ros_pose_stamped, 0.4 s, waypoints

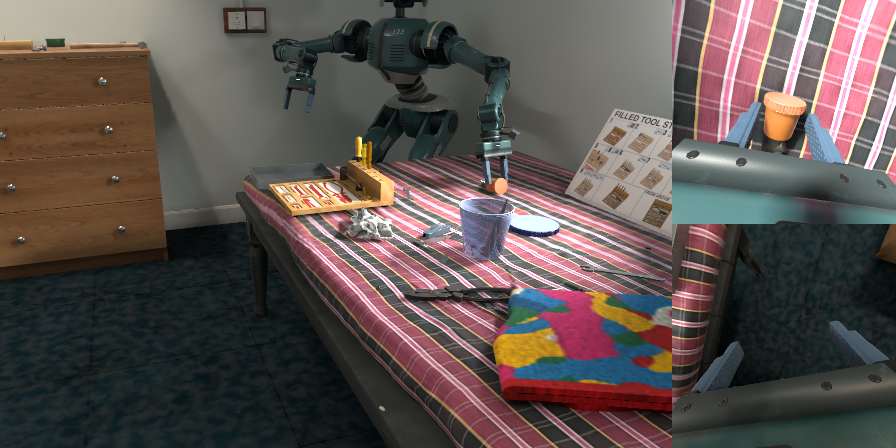R 444 -195 178, 33 0 -94, 0 -100 0, 110. L 437 686 45, 12 28 -95, 92 -38 1, 56. Base. Camera 2179 1524 575, -71 -62 -34, -66 75 0
right_pose: {position: {x: 0.4438, y: -0.1946, z: 0.1783}, orientation: {x: 0.985, y: -0.001, z: 0.170, w: 0.002}}
right_gripper: {position: 0.1100}
left_pose: {position: {x: 0.4372, y: 0.6857, z: 0.0445}, orientation: {x: -0.821, y: -0.550, z: -0.129, w: 0.082}}
left_gripper: {position: 0.0564}
base: {forward: 0.0000, left: 0.0000, turn_left: 0.000}

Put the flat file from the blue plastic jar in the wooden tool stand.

right_pose: {position: {x: 0.4434, y: -0.1948, z: 0.1787}, orientation: {x: 0.985, y: -0.001, z: 0.170, w: 0.002}}
left_pose: {position: {x: 0.4440, y: 0.5501, z: 0.1115}, orientation: {x: -0.824, y: -0.550, z: -0.135, w: 0.013}}
base: {forward: 0.0000, left: -0.0001, turn_left: 0.000}
